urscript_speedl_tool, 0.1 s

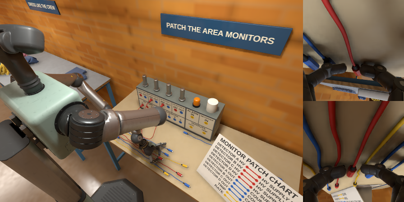R -44 1066 582, 55 82 -16, 36 -6 93, 22, tips 0 -21 129, 23 104 128, 0 19 131, -23 102 129. L -507 1065 924, -28 81 51, -79 11 -61, 20, tips 0 19 129, 23 -100 132, 0 -19 130, -23 -99 132. Base. Camera 1071, -6 68 73, 100 9 0

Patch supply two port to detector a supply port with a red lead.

speedl(in_tool([0.000, 0.000, 0.000, 0.00, 0.00, 0.00]), a=5) # right
rq_move(242) # right
set_thumb([0.000, 0.000, 0.000]) # right
set_index([0.000, 0.000, 0.000]) # right
set_middle([0.000, 0.018, -0.004]) # right
set_ring([0.000, 0.000, 0.000]) # right
speedl(in_tool([0.000, 0.000, 0.000, 0.00, 0.00, 0.00]), a=5) # left
rq_move(226) # left
set_thumb([0.000, 0.000, 0.000]) # left
set_index([0.000, 0.000, 0.000]) # left
set_middle([0.000, 0.000, 0.000]) # left
set_ring([0.000, 0.000, 0.000]) # left
set_base([0.000, 0.000, 0.00])
